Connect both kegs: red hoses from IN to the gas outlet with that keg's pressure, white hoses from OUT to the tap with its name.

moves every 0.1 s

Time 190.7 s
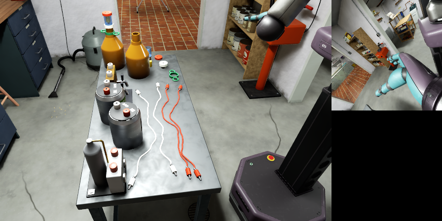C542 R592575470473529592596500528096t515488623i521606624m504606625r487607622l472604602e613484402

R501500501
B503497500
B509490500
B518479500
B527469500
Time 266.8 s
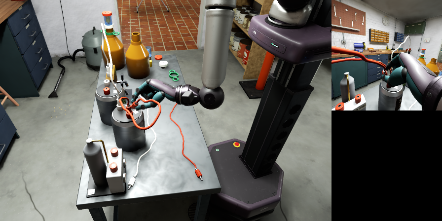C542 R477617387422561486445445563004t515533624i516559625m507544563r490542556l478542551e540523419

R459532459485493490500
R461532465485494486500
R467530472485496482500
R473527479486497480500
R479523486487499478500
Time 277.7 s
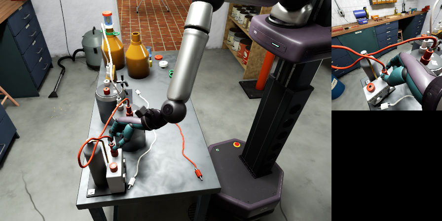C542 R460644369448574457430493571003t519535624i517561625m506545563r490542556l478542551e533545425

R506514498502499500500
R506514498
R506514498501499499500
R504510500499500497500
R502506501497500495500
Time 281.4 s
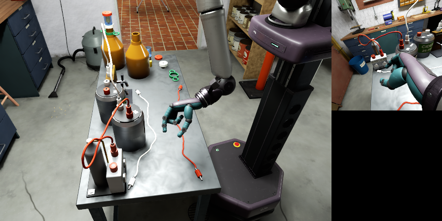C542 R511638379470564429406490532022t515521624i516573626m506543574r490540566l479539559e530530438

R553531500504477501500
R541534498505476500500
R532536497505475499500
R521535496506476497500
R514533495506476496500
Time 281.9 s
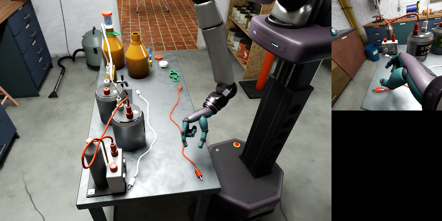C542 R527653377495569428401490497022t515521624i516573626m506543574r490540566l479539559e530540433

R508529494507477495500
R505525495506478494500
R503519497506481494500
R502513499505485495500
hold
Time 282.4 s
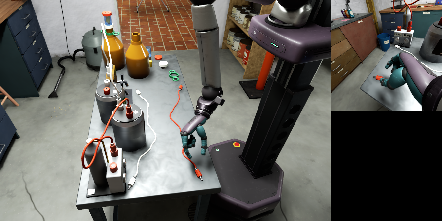C542 R530663375521574436405499469022t515521624i516573626m506543574r490540566l479539559e530542433

R501502500502496499500
hold
hold
R500499501
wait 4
R501499500
R501499499
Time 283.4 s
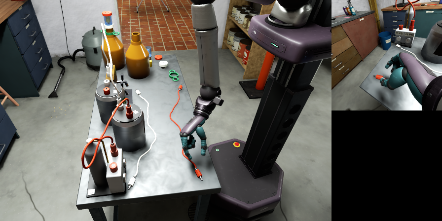C542 R529663375522575437406500467022t515521624i516573626m506543574r490540566l479539559e530541433

hold
hold
R500499501
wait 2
R502512496
R503524491500499500500
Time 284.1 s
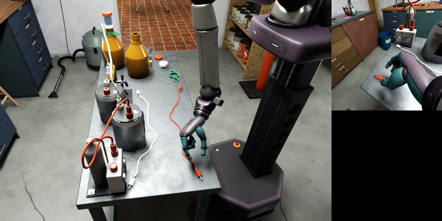C542 R529663375522575437406500467022t515521624i516573626m506543574r490540566l479539559e530542432

R505533488
R504534488t500506500i500494500
R504531489t500511500
R504526491t500505500i500493500
R503516494t500504500i500493500
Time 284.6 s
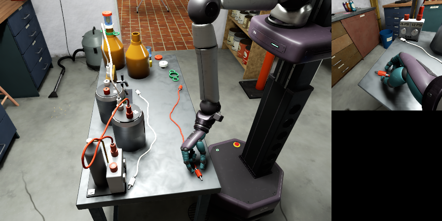C542 R531677369523575438406500466012t515529625i516567626m506543574r490540566l479539559e531556429

R502508498t500503499i500495499
Rt501514496i502486495m500500498r500500498l500500498
Rt501522493i503480492m500500497r500500497
Rt502530487i505472487m500500497r500500497l501500497
Rt502532485i505471485m500500497r500500497
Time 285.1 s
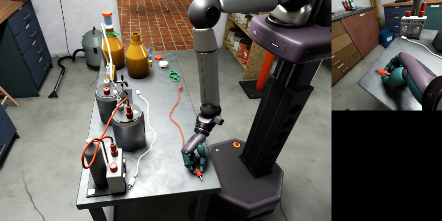C542 R531679369523575437406500466004t517533624i516560624m506543571r490540563l479539557e532558428

Rm500500497r500500497l501501498
Rt502531486i506471486m500500497r500500497l500500498
Rt502531485i505470485m500500497r500500497l500500498
Rt503532485m500500497r500501497l500500498
hold
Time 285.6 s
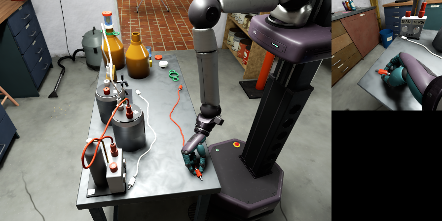C542 R531679368523575437406500466003t517534623i516560624m506544567r490540559l479540554e532558428

Rt502532485m500500497r500501498l500501498
R501498501500499503500
R501495501500498508500
R500492501499497514500i505469484m500501499r500501499l500501499
R499488500498496519500t502525490i504475489m500501499
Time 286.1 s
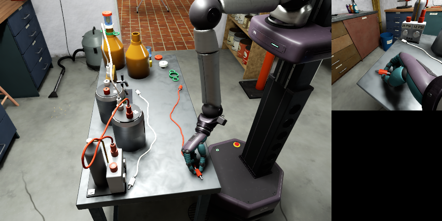C542 R531678369517576438407491464003t516534623i516560624m506544563r490541557l478541551e532558427

R498486500498496522500t501517494i502483494m500501498r500501499l500501499
R497485499499496523500t501514496i502486496r499501499
R494484499499496524500
R492483499500497525500r500501500e508504485
R489482498500498525500e509502483
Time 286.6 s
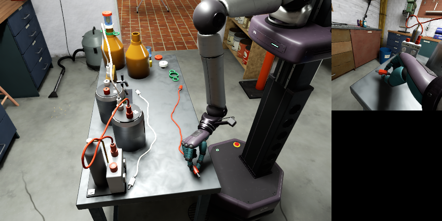C542 R528671368494577437418460459005t515533624i515561625m506545562r490543556l478542551e535559422

R487481497501498525500e508501485
R484481496502499525500
R480479495503500525500
R477478495505501524500
R474477494506501524500
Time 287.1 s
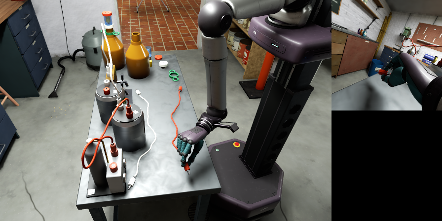C542 R519663366467573441437436456005t515533624i515560625m506545562r490543556l478542551e538558416

R471476493507502524500
R467475492508502524500
R464474491509503523500
R460474490511504522500
R458473490513505520500
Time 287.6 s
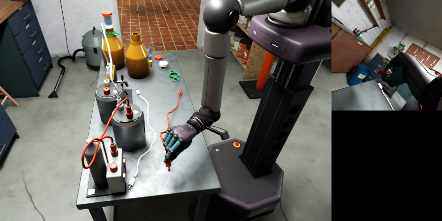C542 R503652362441565451459425449005t516533624i516560625m506545562r490543556l478542551e541553411

R456473489515505519500
R455472489517505517500
R455474489519505515500
R456475489521505512500t501519493i503482493m500500501
R458478490522504510500t502523491i504479491
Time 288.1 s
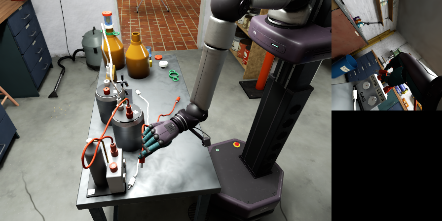C542 R483642358425560473472433432005t516533624i516560625m506545562r490543556l478542551e544544406

R461480490523503508500t503526489i505476489
R464483491524503506500t503529487i505473487
R468485492524502503500t503532485i506470485
R473489493525501501500t503533484i506469484
R477491495525499500500
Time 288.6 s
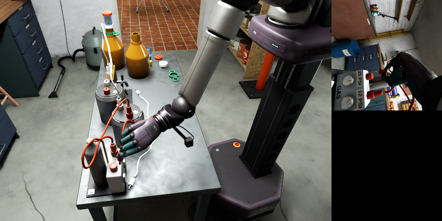C542 R469636354420560496473459413004t516534624i516560625m506545562r490543556l478542551e549536402

R481495496525498498500
R485497497524498497500
R489500497523497496500
R492501498521497495500
R495502499517496495500
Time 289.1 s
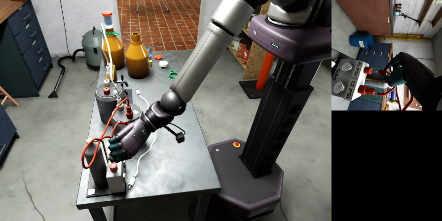C542 R463636353423562513476491403004t516534624i516560625m506545562r490543556l478542551e554533398

R498501500512497496500
R500500501507498498500t503529487i505471486
R501499501t501522492i503479491m500501499r499501499
Rt501514495i502486495
hold
